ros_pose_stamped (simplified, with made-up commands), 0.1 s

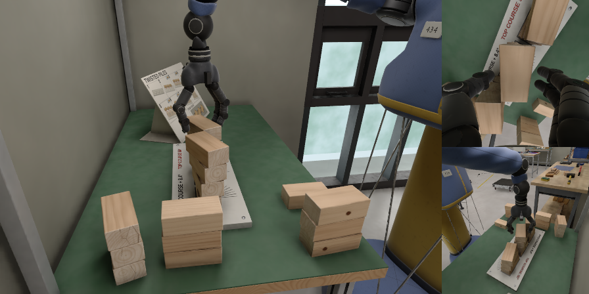R 767 -218 197, -1 0 -100, -97 -25 1, 84, tips 0 -54 177, 15 53 178, -15 53 178. Base. Camera 961 539 486, -29 -86 -43, -95 32 0
pose: {position: {x: 0.7667, y: -0.2183, z: 0.1972}, orientation: {x: 0.790, y: -0.613, z: -0.004, w: 0.002}}
gripper: {position: 0.0845}
thumb: {thumb_x: 0.0000, thumb_y: -0.0540, thumb_z: 0.1768}
index: {index_x: 0.0152, index_y: 0.0532, index_z: 0.1785}
middle: {middle_x: -0.0152, middle_y: 0.0527, middle_z: 0.1782}
base: {forward: 0.0000, left: 0.0000, turn_left: 0.000}

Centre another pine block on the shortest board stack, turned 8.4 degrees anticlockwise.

pose: {position: {x: 0.7609, y: -0.2123, z: 0.2228}, orientation: {x: 0.798, y: -0.603, z: 0.002, w: 0.003}}
gripper: {position: 0.0857}
thumb: {thumb_x: 0.0000, thumb_y: -0.0546, thumb_z: 0.1768}
index: {index_x: 0.0152, index_y: 0.0540, index_z: 0.1784}
middle: {middle_x: -0.0152, middle_y: 0.0534, middle_z: 0.1781}
